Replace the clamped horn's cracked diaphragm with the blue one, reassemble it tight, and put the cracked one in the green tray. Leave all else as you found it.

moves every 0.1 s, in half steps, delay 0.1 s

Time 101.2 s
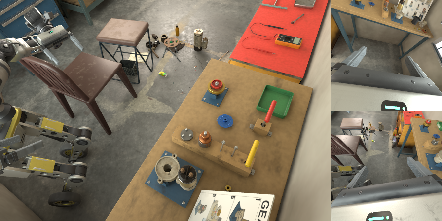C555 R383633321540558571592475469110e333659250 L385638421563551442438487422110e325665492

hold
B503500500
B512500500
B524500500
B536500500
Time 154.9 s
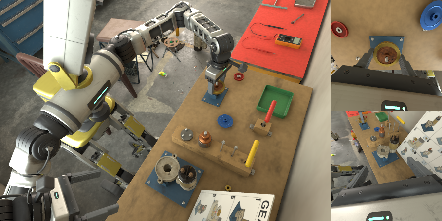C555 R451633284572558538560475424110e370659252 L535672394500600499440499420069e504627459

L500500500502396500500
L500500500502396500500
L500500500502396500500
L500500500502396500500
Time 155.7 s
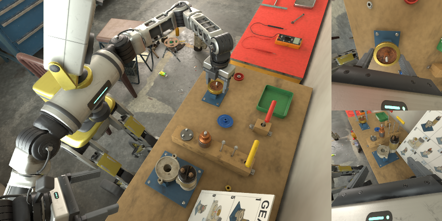C555 R451633284572558538560475424110e370659252 L535672394500600500581500441069e504627459

L500500500500426500500
L500500500500448500500
L500500500500470500510
L500500500500486500500
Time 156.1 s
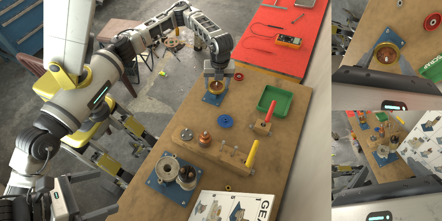C555 R451633284572558538560475424110e370659252 L535672394500600500600500493069e504626459

hold
hold
hold
hold
L500500500500534500500
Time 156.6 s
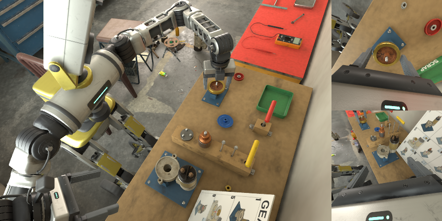C555 R451633284572558538560475424110e370659252 L535672394500600500600500499079e504626459

L500500500500568502500
L500500500500588502500
L500500500500600500500
L500500500500604500500
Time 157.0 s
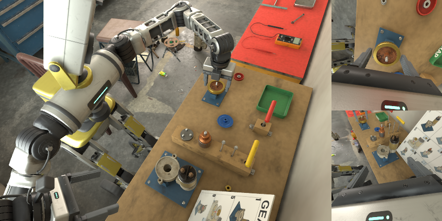C555 R451633284572558538560475424110e370659252 L535672394500600500586500449079e504626459

L500500500500604500500e500494498
L500500500500606500500
L500500500500606500500
L500500500500606500500
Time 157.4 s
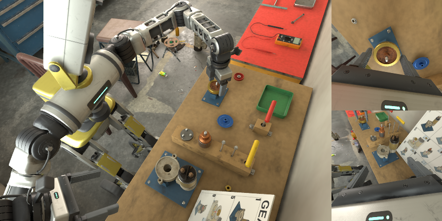C555 R451633284572558538560475424110e370659252 L535672394500600500524500403079e504626459

L500500500500606500500
L500500500500606500500
L500500500500606500500
L500500500500604500500
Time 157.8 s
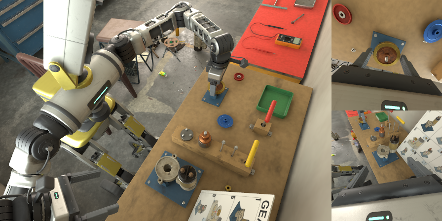C555 R451633284572558538560475424110e370659252 L535672394500600500447500415079e504627458

L500500500500604500500e500496498
L502500500500606500500
L500500500500606502500
L500500500500606502500
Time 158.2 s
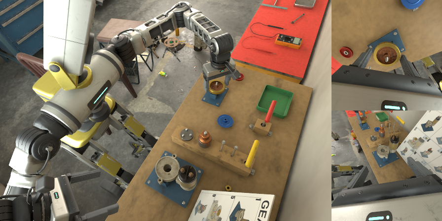C555 R451633284572558538560475424110e370659252 L535672394500600500402500479079e504627458

L500500500500606500500
L500500500500604500500e500494498
L500500500500604500500
L500500498500606500500
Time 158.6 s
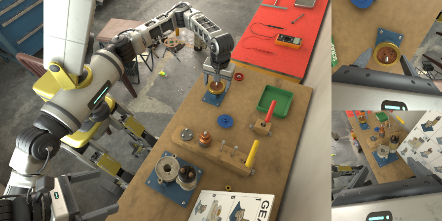C555 R451633284572558538560475424110e370659252 L535672394500600500417500555079e505627458

L500500500500604500500
L500500500500590500500
L500500500500572500500
L500500500500550500500
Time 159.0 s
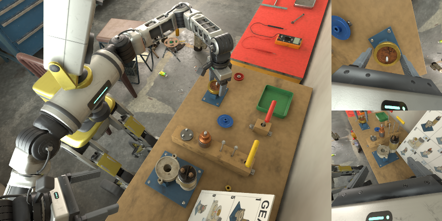C555 R451633284572558538560475424110e370659252 L535672394500600500474500596079e505628458

L500500500500532502500
hold
L500500500500504500500
hold
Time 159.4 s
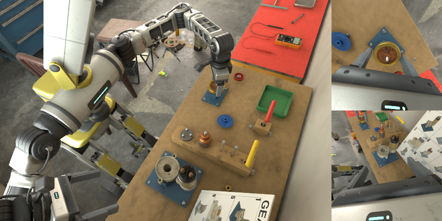C555 R451633284572558538560475424110e370659252 L535672394500600500494500600079e505628458

L500500500500500500460
L500500500500498500460
L500500500500498500460
L500500500500500500490
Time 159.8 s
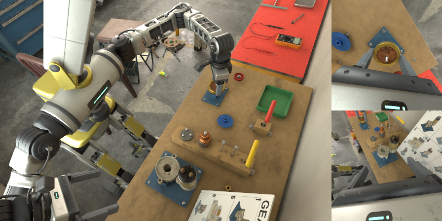C555 R451633284572558538560475424110e370659252 L535672394500600500494500600070e505628458

L500500500500482500490
L500500500500452500490
L500500500500424500500
L500500498500406500500e500492498
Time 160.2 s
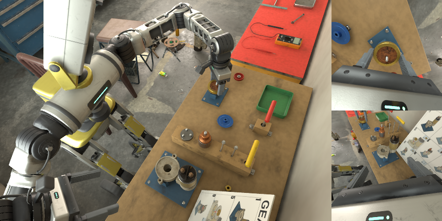C555 R451633284572558538560475424110e370659252 L535672394500600500470500595070e505628458

L500500498500396500500
L500500498500394500500
L500500498500394500500
L500500498500394500500
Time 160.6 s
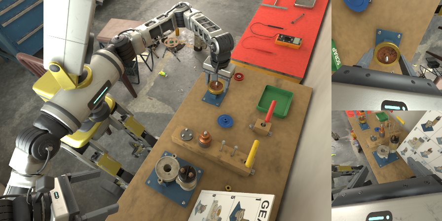C555 R451633284572558538560475424110e370659252 L535672394500600500412500547070e504627459

L500500498500396500500
L500500498500396500500e500492498
L500500498500394500500
L500500498500394500500
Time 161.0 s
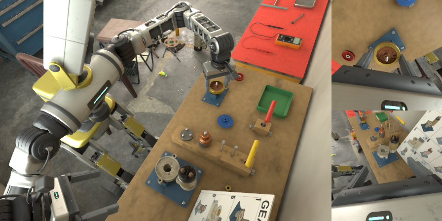C555 R451633284572558538560475424110e370659252 L535672394500600500405500470070e504627459

L500500498500394500500
L500500498500394500500
L500500498500394500500
L500500498500394500500
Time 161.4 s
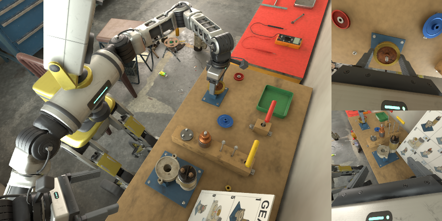C555 R451633284572558538560475424110e370659252 L535672394500600500456500410070e504627459

L500500498500394500500e500492498
L502500498500396500500
L502500498502396500500
L500500500502394500500
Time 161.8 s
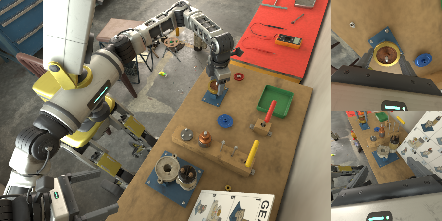C555 R451633284572558538560475424110e370659252 L535672394500600500533500406070e504626459

L500500500502394500500
L500500500502394500500
L500500500502402500500
L500500500500418500500e500494498
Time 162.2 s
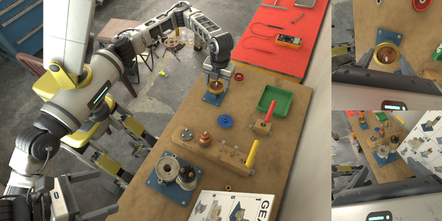C555 R451633284572558538560475424110e370659252 L535672394500600500590500457070e504627459

L500500500500438500500
L500500500500460500500
L500500500500478500510
hold
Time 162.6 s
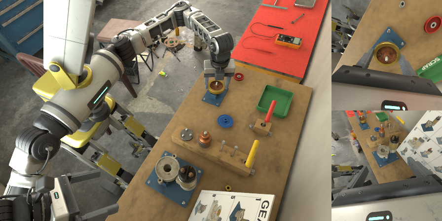C555 R451633284572558538560475424110e370659252 L535672394500600500600500497071e504626459

L500500500500498500500
hold
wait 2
L500500500500534500500
L500500500500568500500
